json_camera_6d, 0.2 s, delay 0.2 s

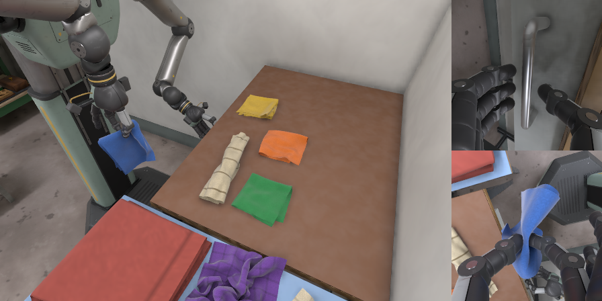R -275 -52 707, 1 72 69, -79 -42 44, 1, tips 0 -12 145, 23 77 145, 0 7 147, -23 78 145. L -40 -71 1087, 76 65 -1, 39 -46 -80, 26, tips 0 22 145, 23 -21 147, 0 -21 147, -23 -21 147. Base. Camera 1429, -2 -71 -70
{"right": {"position": [-0.275, -0.052, 0.707], "rotation": [-0.609, 0.556, -0.566, -0.793, -0.416, 0.444], "gripper": 0.001, "thumb": [0.000, -0.012, 0.145], "index": [0.023, 0.077, 0.145], "middle": [0.000, 0.007, 0.147], "ring": [-0.023, 0.078, 0.145]}, "left": {"position": [-0.040, -0.071, 1.087], "rotation": [0.519, -0.606, 0.603, 0.387, -0.462, -0.798], "gripper": 0.026, "thumb": [0.000, 0.022, 0.145], "index": [0.023, -0.021, 0.147], "middle": [0.000, -0.021, 0.147], "ring": [-0.023, -0.021, 0.147]}, "base": [0.000, 0.000, 0.000]}

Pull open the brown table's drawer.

{"right": {"position": [-0.275, -0.052, 0.707], "rotation": [-0.609, 0.556, -0.565, -0.793, -0.416, 0.445], "gripper": 0.000, "thumb": [0.000, 0.004, 0.137], "index": [0.023, 0.078, 0.145], "middle": [0.000, -0.018, 0.134], "ring": [-0.023, 0.078, 0.145]}, "left": {"position": [-0.039, -0.070, 1.087], "rotation": [0.520, -0.606, 0.603, 0.387, -0.462, -0.798], "gripper": 0.015, "thumb": [0.000, 0.018, 0.145], "index": [0.023, -0.016, 0.147], "middle": [0.000, -0.015, 0.147], "ring": [-0.023, -0.015, 0.147]}, "base": [0.000, 0.000, 0.000]}
